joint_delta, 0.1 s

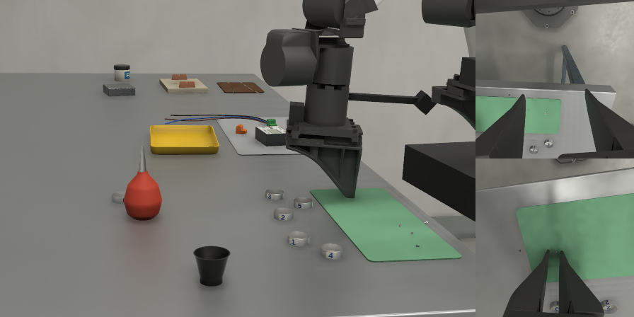R joints 15 24 100 54 92 35, 379 -192 14, 4 -2 -100, 34 94 -1, 14. L joints 47 21 84 74 91 49, 271 27 107, 3 0 -100, -3 100 0, 75. Camera 808 701 313, -28 -93 -26, -96 28 3

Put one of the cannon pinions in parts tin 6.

R499499501497496501488
